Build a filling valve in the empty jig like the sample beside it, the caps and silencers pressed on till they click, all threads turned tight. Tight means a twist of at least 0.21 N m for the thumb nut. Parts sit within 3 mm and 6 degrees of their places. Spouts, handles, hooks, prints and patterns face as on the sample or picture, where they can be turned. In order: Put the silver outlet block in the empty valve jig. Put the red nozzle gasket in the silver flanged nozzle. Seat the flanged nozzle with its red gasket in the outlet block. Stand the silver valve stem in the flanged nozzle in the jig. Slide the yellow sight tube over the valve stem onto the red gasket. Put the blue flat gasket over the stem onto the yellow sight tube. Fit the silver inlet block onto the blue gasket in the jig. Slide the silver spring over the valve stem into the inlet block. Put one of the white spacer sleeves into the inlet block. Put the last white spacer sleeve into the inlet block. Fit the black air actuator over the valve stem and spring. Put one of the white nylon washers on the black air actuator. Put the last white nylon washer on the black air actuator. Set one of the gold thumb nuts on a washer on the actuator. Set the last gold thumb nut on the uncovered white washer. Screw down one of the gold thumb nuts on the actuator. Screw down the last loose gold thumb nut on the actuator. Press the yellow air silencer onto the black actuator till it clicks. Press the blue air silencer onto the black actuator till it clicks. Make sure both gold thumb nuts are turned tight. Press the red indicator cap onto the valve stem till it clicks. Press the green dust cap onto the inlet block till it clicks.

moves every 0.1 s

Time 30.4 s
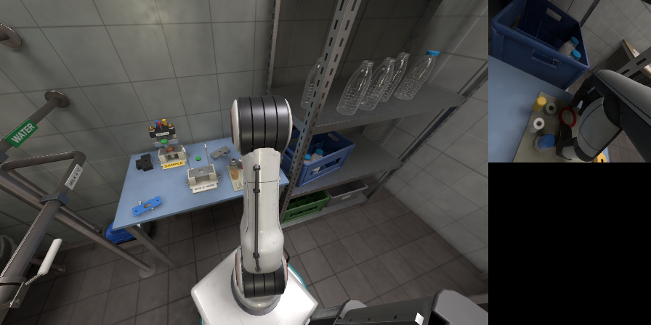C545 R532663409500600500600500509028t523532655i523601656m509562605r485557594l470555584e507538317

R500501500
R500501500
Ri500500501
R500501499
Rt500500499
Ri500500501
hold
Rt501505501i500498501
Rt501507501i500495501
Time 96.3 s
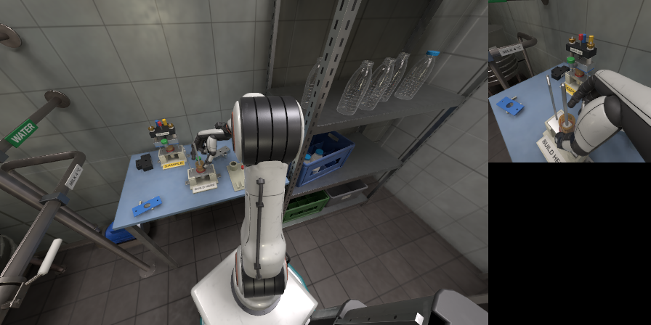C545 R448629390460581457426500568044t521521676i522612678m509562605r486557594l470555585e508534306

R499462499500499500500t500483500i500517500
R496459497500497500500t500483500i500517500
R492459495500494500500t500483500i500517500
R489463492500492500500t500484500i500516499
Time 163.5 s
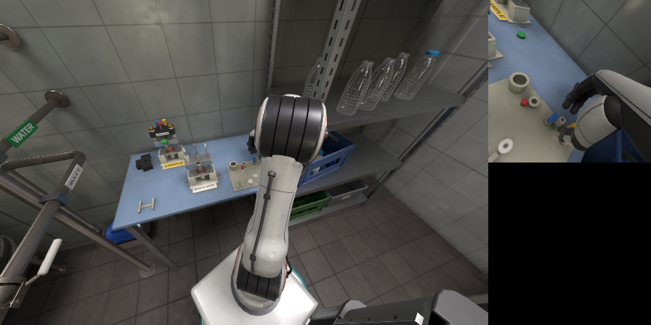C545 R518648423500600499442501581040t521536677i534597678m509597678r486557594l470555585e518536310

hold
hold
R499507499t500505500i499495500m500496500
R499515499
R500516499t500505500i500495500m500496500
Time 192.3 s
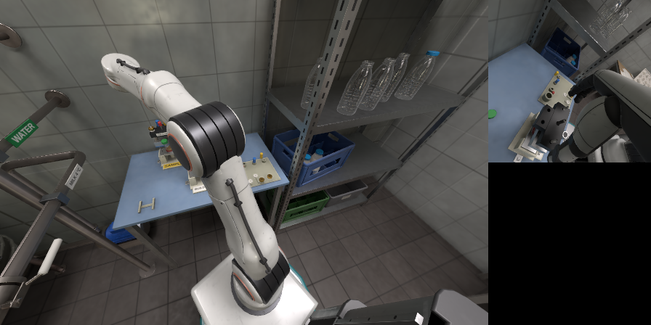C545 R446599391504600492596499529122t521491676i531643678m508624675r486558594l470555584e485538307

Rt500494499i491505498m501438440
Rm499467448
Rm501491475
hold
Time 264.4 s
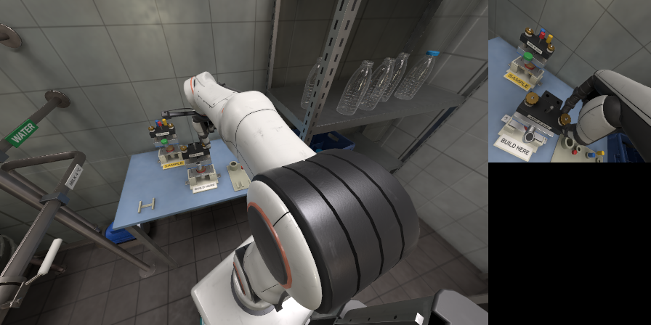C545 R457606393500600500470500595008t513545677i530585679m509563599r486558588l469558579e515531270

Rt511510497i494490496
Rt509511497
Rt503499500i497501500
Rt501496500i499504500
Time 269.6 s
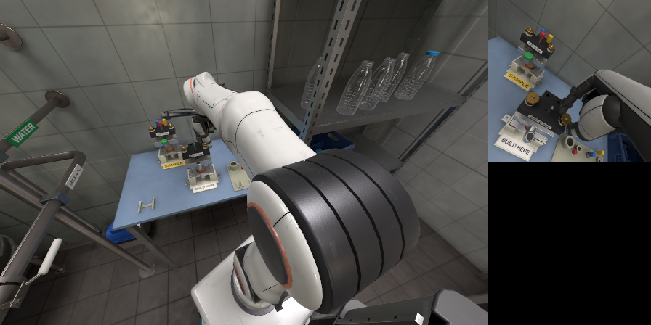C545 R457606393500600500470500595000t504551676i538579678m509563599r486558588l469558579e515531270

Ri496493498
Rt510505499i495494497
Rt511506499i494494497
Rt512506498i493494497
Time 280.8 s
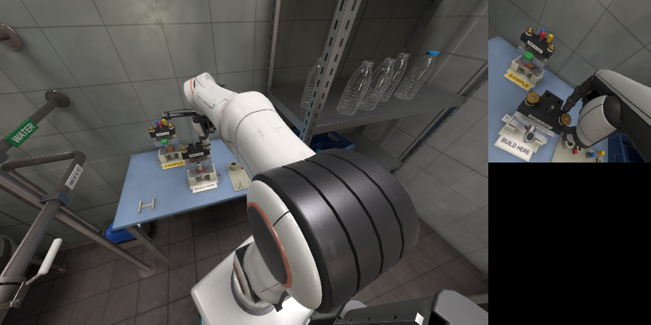C545 R457606393500600500470500595014t510541677i533589679m509563599r486558588l469558579e515531270

Rt492509499i507491499
Rt501510499i499490498
Rt508511499i495489497
Rt509510499i494490497
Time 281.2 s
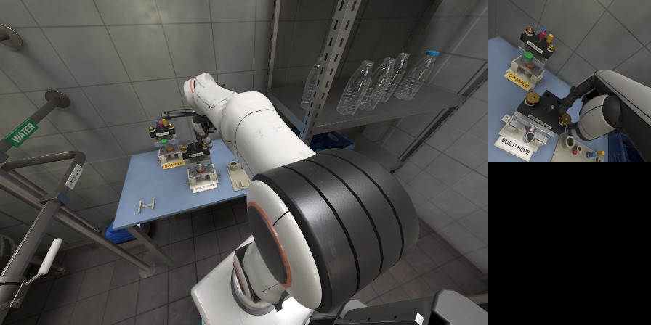C545 R457606393500600500470500595000t504551676i539579678m509563599r486558588l469558579e515531270

Rt510506500i495493498
Rt510505499i495494498
Rt511505499i494494497
Rt512506498i494494497
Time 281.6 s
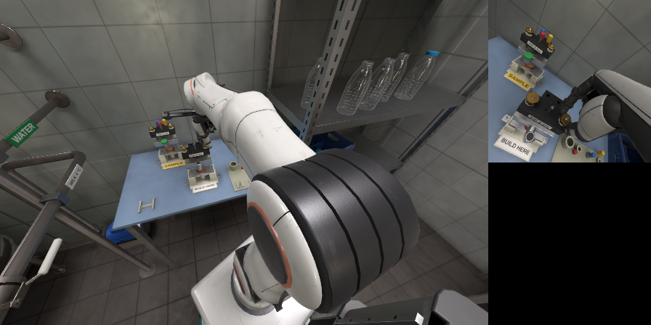C545 R457606393500600500470500595003t507549677i535581679m509563599r486558588l469558579e515531270

Rt513507498i493493497
Rt513508497i493492496
Rt512509497i493491496
Rt511511497i495490497
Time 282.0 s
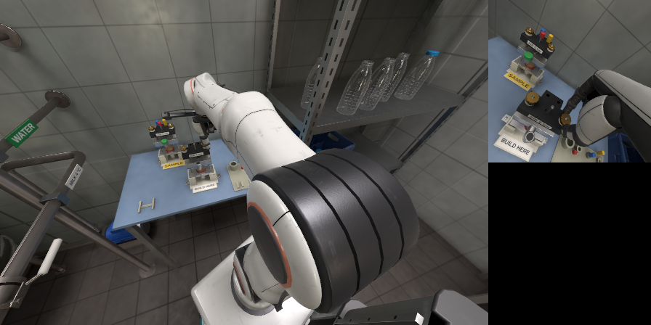C545 R457607393500600500470500595010t516544677i526586678m509563599r486558588l469558579e515531270

Rt509512497
Rt504498500i499502500
Rt502496499i500505499
Rt499496499i502504499
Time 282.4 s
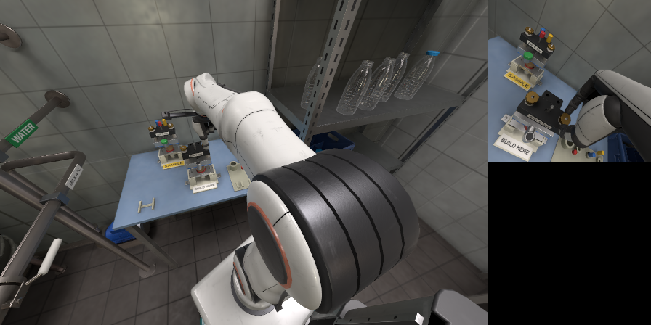C545 R457607393500600500470500595014t521541677i522589678m510563599r486558588l469558579e515531270

Rt492499500i507501500
Rt485504500i513497500
Rt483508500i515492500
Rt489509500i511491500
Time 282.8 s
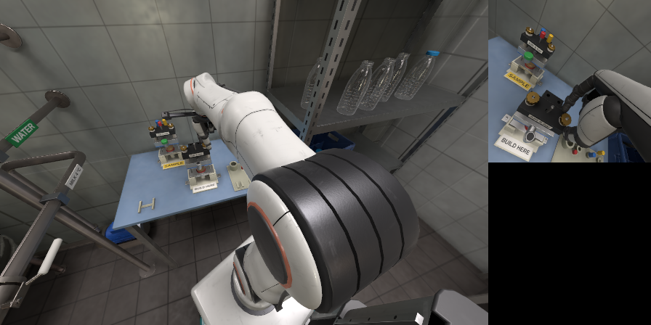C545 R457606393500600500470500595011t506543676i536587678m509563599r486558588l469558579e515531270

Rt498509500i502491500
Rt506511499i496490498
Rt509511499i493489497
Rt509506500i495493498
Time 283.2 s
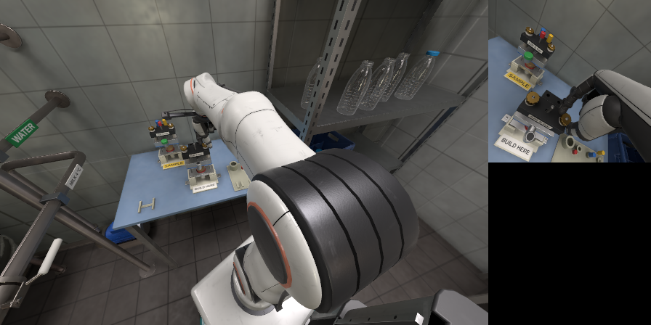C545 R457606393500600500470500595000t504551676i538579678m509563599r486558588l469558579e515531270

Rt510506499
Rt511506499i495494497
Rt512506498i494494496
Rt513506498i493493496
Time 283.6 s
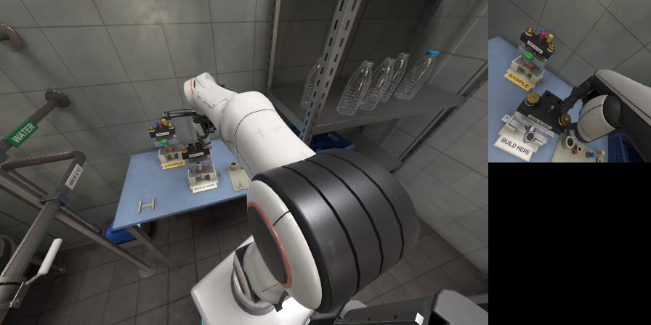C545 R457606393500600500470500595004t508548677i534582679m509563599r486558588l469558579e515531270

Rt513507497i493492496
Rt513509497i493491497
Rt512510497i494490497
Rt510512497
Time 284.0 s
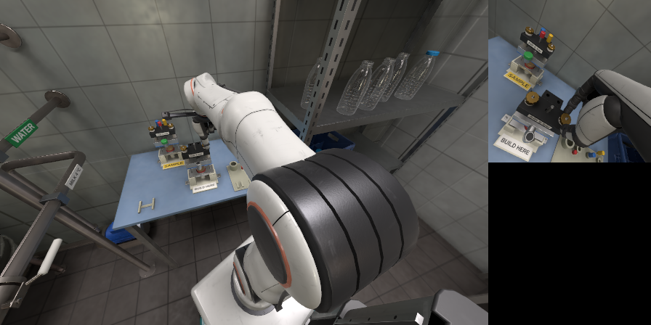C545 R457607393500600500470500595011t518543677i524586679m509563599r486558588l469558579e515531270

Rt503499500i498501500
Rt501496500i500504500
Rt500496500i501504500
Rt495498500i505503500
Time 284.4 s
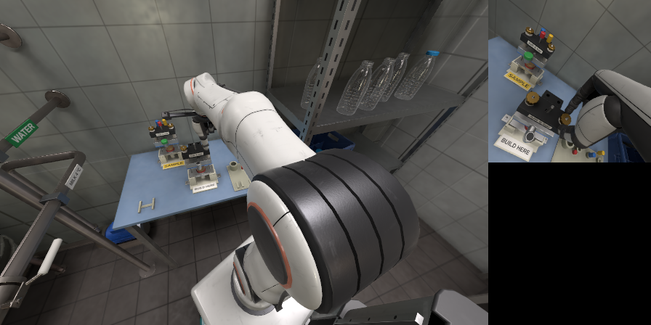C545 R457606393500600500470500595016t521540677i523590679m509563599r486558588l469558579e515531270

Rt487502500i511499500
Rt483507500i515494500
Rt486509499i513491499
Rt495509499i506491499
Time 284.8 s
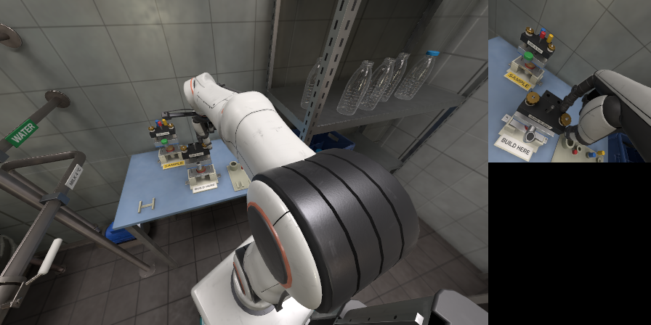C545 R457606393500600500470500595008t504545677i539585679m509563599r486558588l469558579e515531270

Rt503510499i498490498
Rt508511499i494489497
Rt510507500i494492498
Ri495493498
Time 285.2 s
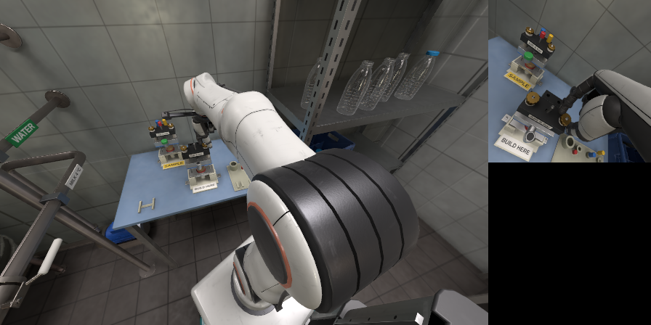C545 R457606393500600500470500595000t504551676i538579678m509563599r486558588l469558579e515531270

Rt510506499i495493497
Rt511506499i494493497
Rt512507498i493493497
Rt513507498i493493497
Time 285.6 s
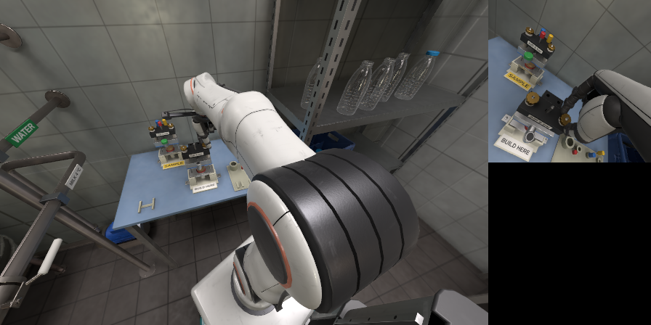C545 R457606393500600500470500595005t510547677i533583679m509563599r486558588l469558579e515531270

Rt512509497i493492496
Rt512510496i494491496
Ri495490497
Rt504500500i496501500
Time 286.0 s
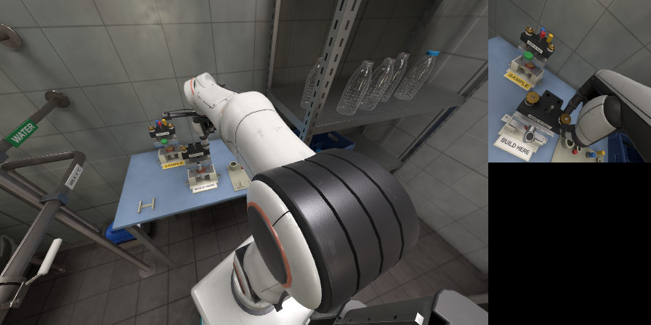C545 R457607393500600500470500595010t519543676i523586678m509563599r486558588l469558579e515531270

Rt502497500i499503500
Rt501496500i500505500
Rt498497500i503503500
Rt491500500i509500500
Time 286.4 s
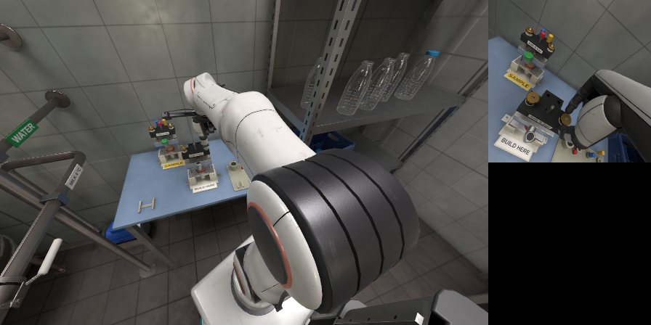C545 R457606393500600500470500595017t521539677i523591679m510563599r486558588l469558579e515531270

Rt484505500i514495500
Rt484509500i515492500
Rt491509499i509492499
Rt500510499i501491498
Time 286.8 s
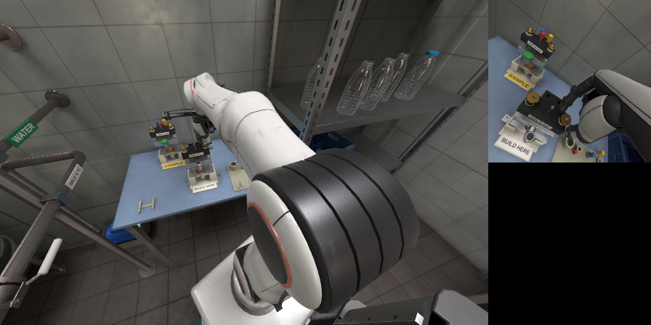C545 R457606393500600500470500595005t502547677i541583678m509563599r486558588l469558579e515531270

Rt507511499i495490498
Rt509510499i494489497
Rt510506500i495493498
Ri495493498
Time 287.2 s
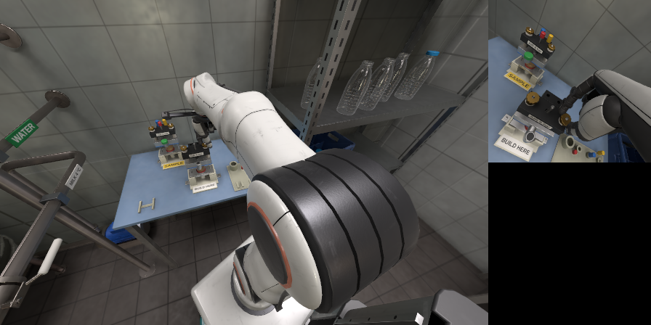C545 R457606393500600500470500595000t505551677i538579678m509563599r486558588l469558579e515531270

Rt511506499i494494497
Rt512506498i494494497
Rt512507497i493493496
Rt513508497i493492496
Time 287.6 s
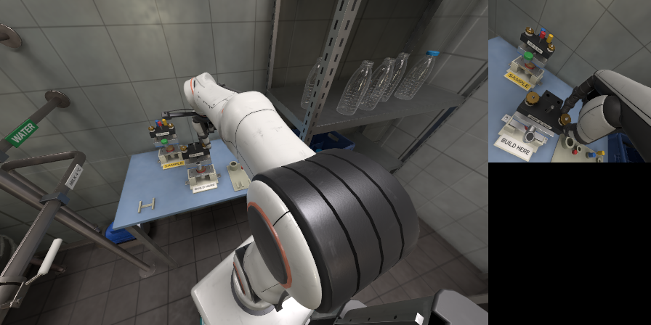C545 R457606393500600500470500595006t511546677i532584679m509563599r486558588l469558579e515531270

Rt512509497i493491496
Rt511510497i495490497
Ri497490497
Rt503499500i498502500
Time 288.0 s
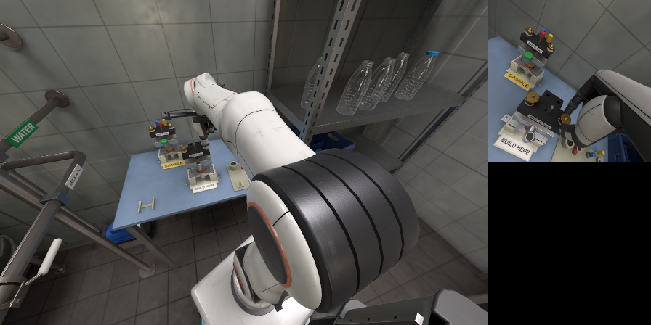C545 R457607393500600500470500595011t520543677i523586678m509563599r486558588l469558579e515531270

Rt501496500i499505500
Rt500496500i501505500
Rt494498500i506502500
Rt487503500i513497500
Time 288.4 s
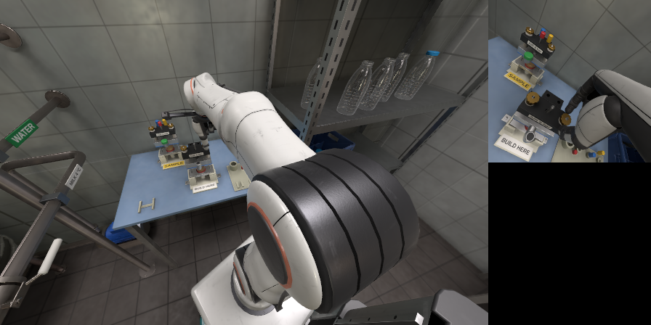C545 R457606393500600500470500595017t519539677i524591678m509563599r486558588l469558579e515531270

Rt484508500i516493500
Rt488510500i512491500
Rt496509499i504491499
Rt504510499i496490498
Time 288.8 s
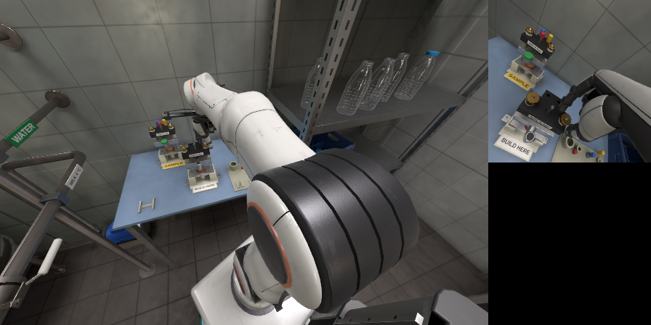C545 R457606393500600500470500595002t503549677i541581678m509563599r486558588l469558579e515531270

Rt508511499i493489497
Rt510507500i495493498
Rt510506500i496493498
Rt510506499i495494497
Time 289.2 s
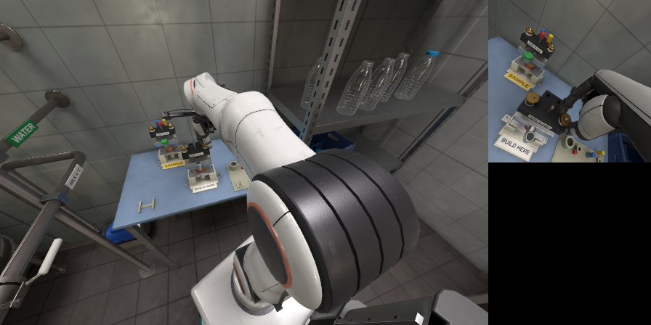C545 R457606393500600500470500595000t506550677i537580679m509563599r486558588l469558579e515531270

Rt511506498i494494497
Rt512506497i493493496
Rt513507497i493493496
Rt512509497i493492496
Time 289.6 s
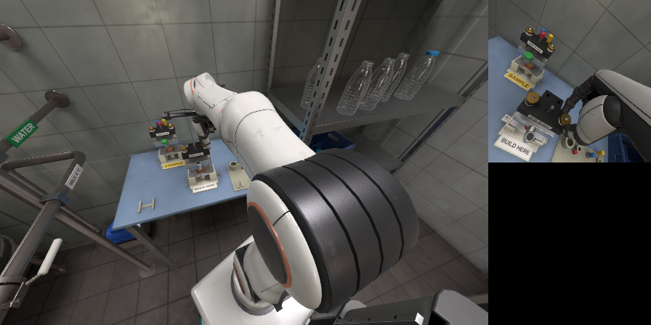C545 R457607393500600500470500595008t512545677i530584678m509563599r486558588l469558579e515531270

Rt511510497i494491497
Rt510511497i496490497
Rt504500500i497501500
Rt502497500i499503500
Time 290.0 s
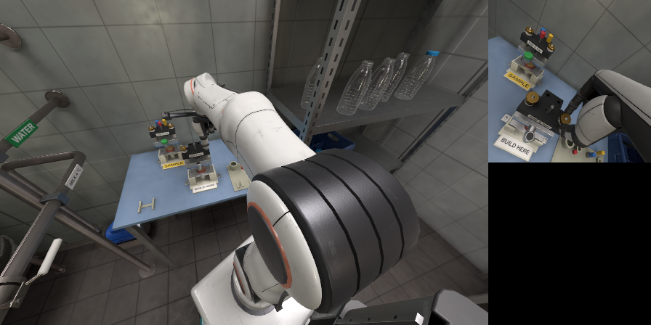C545 R457607393500600500470500595012t520543677i522587678m509563599r486558588l469558579e515531270

Rt501496500i500504500
R500500500t497498500i504503500
Rt490501500i511500500
Rt484506500i515495500
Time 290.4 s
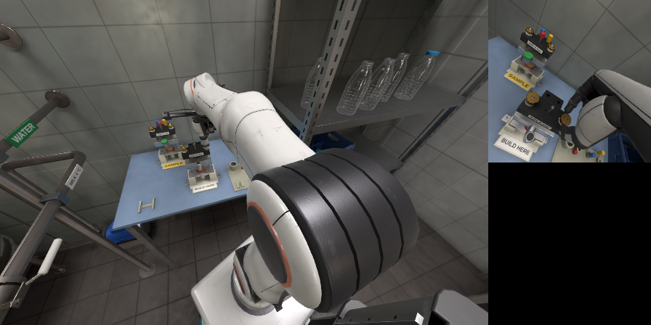C545 R457607393500600500470500595016t516540677i527591678m509563599r486558588l469558579e515531270

Rt485509500i514492500
Rt492509499i507491499
Rt501510499i499491499
Rt508511499i494489498
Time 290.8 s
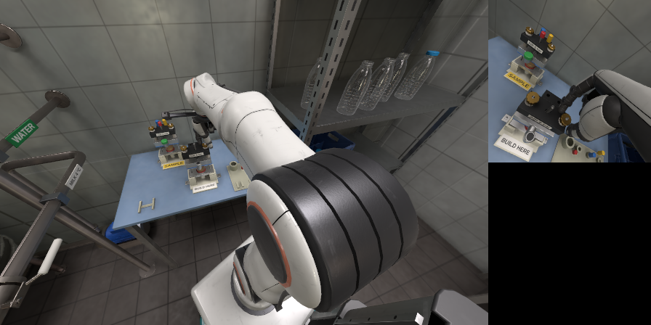C545 R457607393500600500470500595000t503550676i540580678m509563599r486558588l469558579e515531270

Rt509510499i494490497
Rt510506500i496493498
Rt510505499i495494497
Rt511505499i494494497
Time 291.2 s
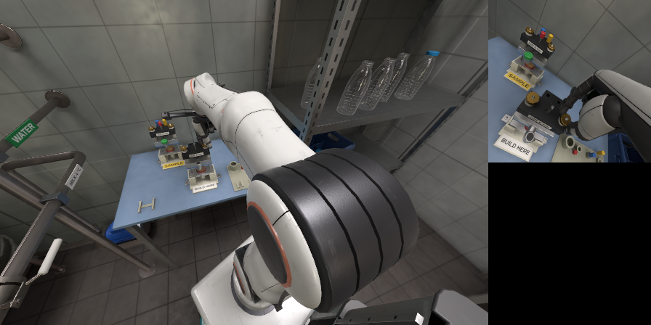C545 R457607393500600500470500595000t506550677i537580679m509563599r486558588l469558579e515531270

Rt512506498i493494497
Rt513507498i493493497
Rt513508497i493492496
Rt513510497i494491496
